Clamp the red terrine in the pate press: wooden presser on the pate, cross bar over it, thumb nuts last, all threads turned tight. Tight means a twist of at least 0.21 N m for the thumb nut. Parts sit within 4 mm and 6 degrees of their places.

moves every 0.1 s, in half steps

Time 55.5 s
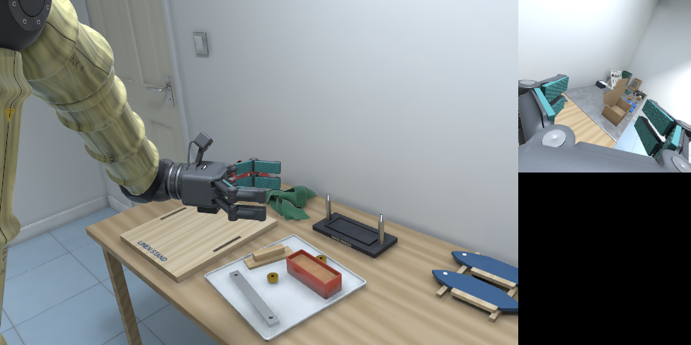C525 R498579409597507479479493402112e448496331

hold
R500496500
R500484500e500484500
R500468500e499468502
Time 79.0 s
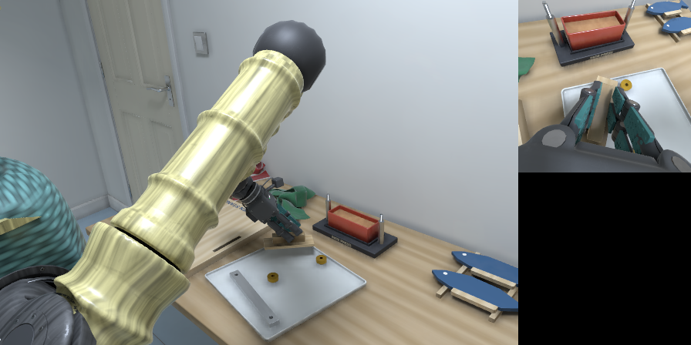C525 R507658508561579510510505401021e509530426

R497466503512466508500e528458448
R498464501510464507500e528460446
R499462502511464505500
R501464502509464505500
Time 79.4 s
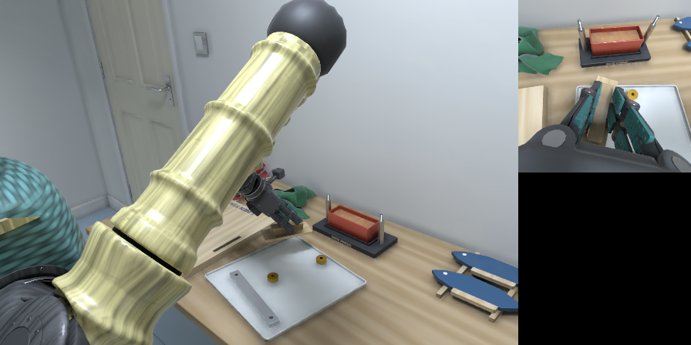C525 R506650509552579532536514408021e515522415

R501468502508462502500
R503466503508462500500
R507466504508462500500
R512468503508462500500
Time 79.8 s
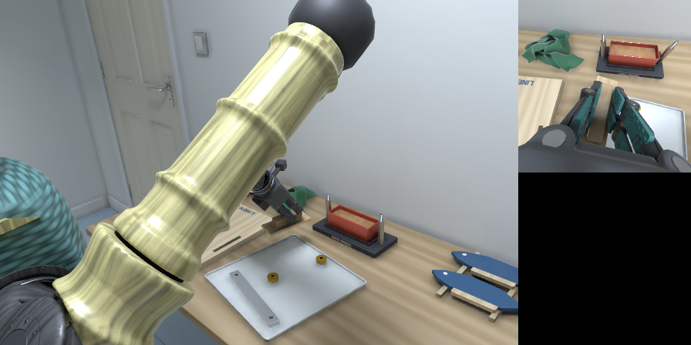C525 R507643510540577549560519422021e523518403

R513472504507462498500
R515474506506462495500
R517476507506462495500
R521478508506464495500
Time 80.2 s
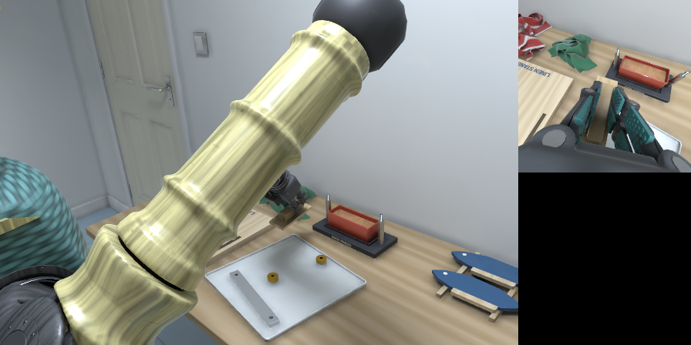C525 R511638511526574562580520443021e530517392

R525482507506464495500e519496462
R527484508504462495500e516494467
R524486509502462492500e514496473
R527490508502464492500e508496479
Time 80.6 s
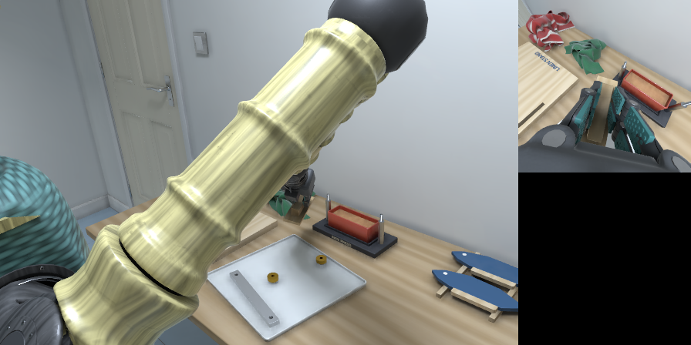C525 R516635513512571569593516468021e533516385

R529494508502464492500e502496486
R529496508502462492500e498494493
R528498510502462492500
R526498510500462492500
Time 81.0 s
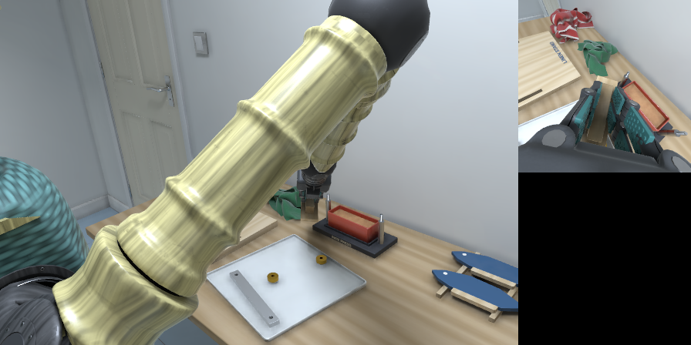C525 R522634515496570571599511495021e533515384

R527500508500464492500
R527500508500464492500
R529500508500464494500
R531500509498464493500
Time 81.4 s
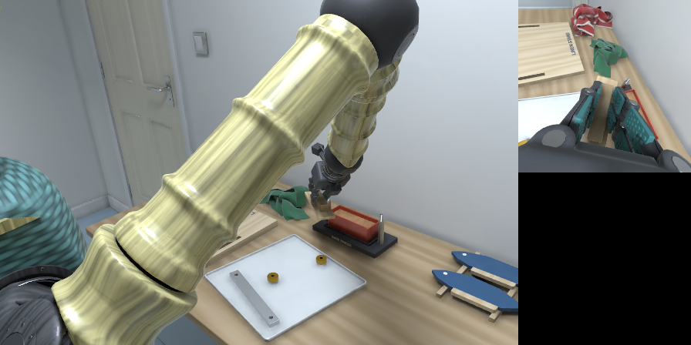C525 R529634517480571568597506522021e531515387

R528502510498462491500
R526504510498462491500
R526506510496464493500
R528506510495464494500
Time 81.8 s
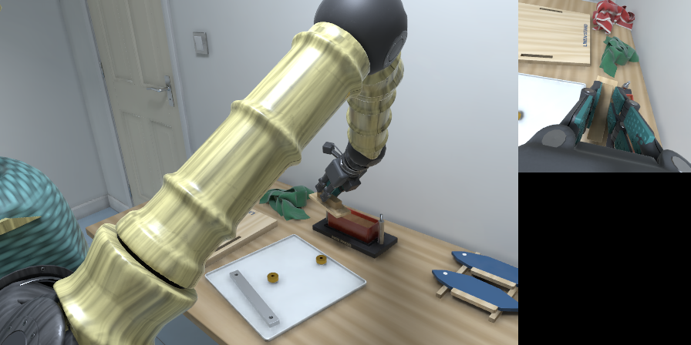C525 R534635518468573560589501546021e530518393

R528508512497464495500
R530512513497468495500
R535516516497476497500
R550532529499488498500
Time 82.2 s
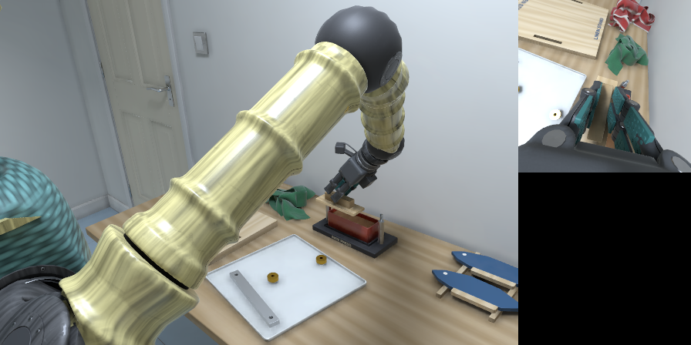C525 R541637521458576549576500565021e531525400

R561550540
R554552538500500500500
R535540529
R516520515
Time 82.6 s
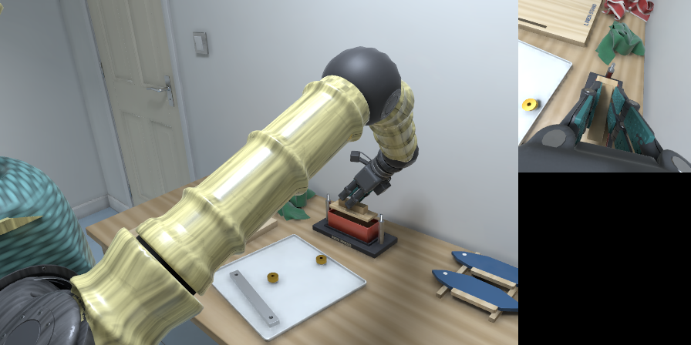C525 R552648529457576548574500567021e533540409

hold
hold
hold
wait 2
R498508499
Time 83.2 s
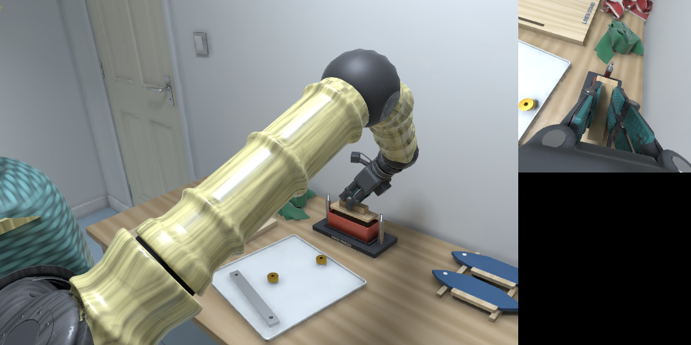C525 R552648529457576548575500566021e533541409

R498518499
R498522501
R498520499
R498520499
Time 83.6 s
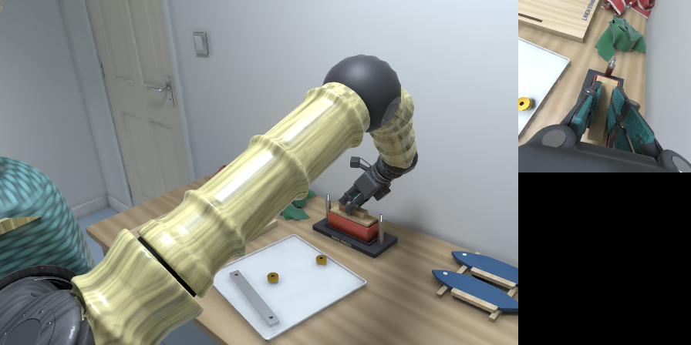C525 R552652530457576548575500566021e534543410

R500518500
R500512500
hold
hold
R500500500
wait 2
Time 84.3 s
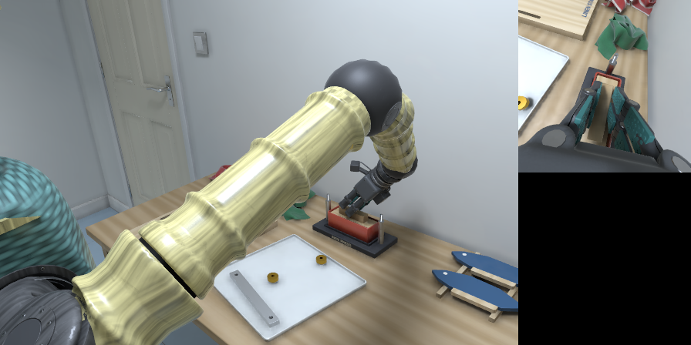C525 R552654529457576549575500566021e535545411

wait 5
R500500500500500500523
hold
hold
hold
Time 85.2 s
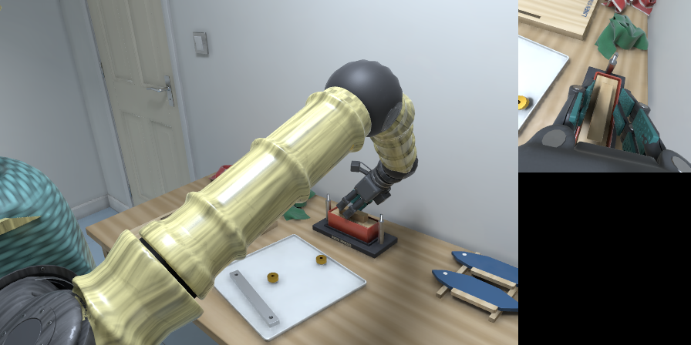C525 R552655529457576549575500566044e535545410

hold
hold
R498472499
R491444493
R474428474501502498500
